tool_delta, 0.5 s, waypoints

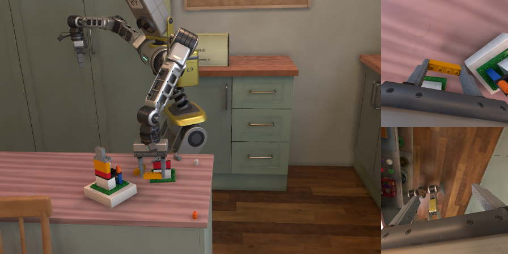R -578 421 2053, 0 100 0, -31 0 95, 110. L -148 644 1240, 0 100 -1, -100 0 5, 62. Base. Camera 725, -1 36 93, 100 3 0

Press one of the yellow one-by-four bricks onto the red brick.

R500500500 L402483474501499491490 B500500500
